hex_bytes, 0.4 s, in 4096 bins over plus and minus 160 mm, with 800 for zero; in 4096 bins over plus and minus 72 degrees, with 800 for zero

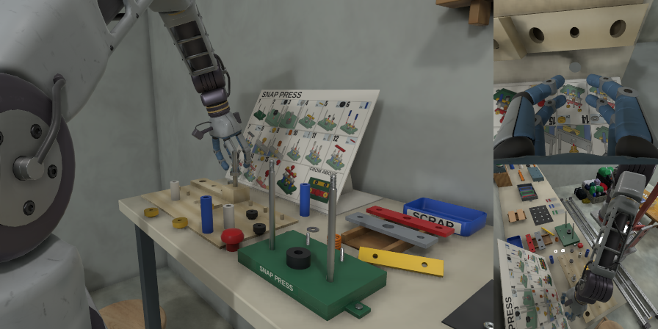R -36 217 953, 24 96 16, -56 0 83, 32, tips 18 -24 146, 18 24 146, -18 24 147, -18 -24 147. Camera 1104, -1 22 97, 100 2 0

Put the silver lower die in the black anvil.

81880884F800800800BEB800800800800800800800800800800800800
